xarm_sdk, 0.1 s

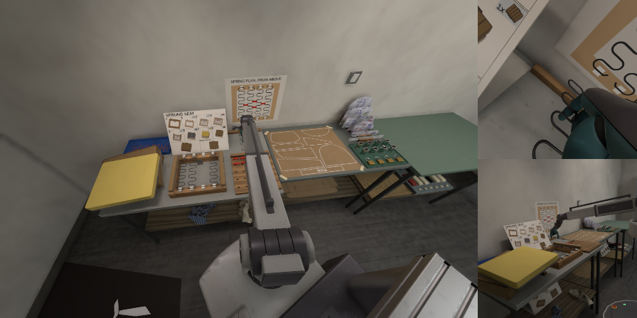R 786 -369 863, -13 5 -99, 91 -40 -14, 42, tips 15 6 122, 15 93 121, 7 33 78, -8 29 70, -16 31 61. Base. Camera 21 129 1683, 55 -34 -76, -52 -85 0
arm.set_servo_cartesian([786.1, -368.7, 863.3, -172.1, 0.3, 66.2])
arm.set_gripper_position(386)
arm.move_thumb(15.0, 5.6, 121.9)
arm.move_index(14.9, 92.8, 121.2)
arm.move_middle(7.1, 32.9, 77.7)
arm.move_ring(-8.4, 29.0, 70.4)
arm.move_little(-16.4, 30.7, 60.7)
base.move(0.0, 0.0, 0.0)

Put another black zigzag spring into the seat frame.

arm.set_servo_cartesian([756.3, -346.2, 883.2, -172.0, 0.3, 66.2])
arm.set_gripper_position(249)
arm.move_thumb(15.7, 11.9, 121.9)
arm.move_index(15.0, 88.1, 122.0)
arm.move_middle(7.0, 32.4, 74.9)
arm.move_ring(-8.4, 28.3, 67.5)
arm.move_little(-16.0, 30.9, 60.4)
base.move(0.1, -0.3, 0.0)
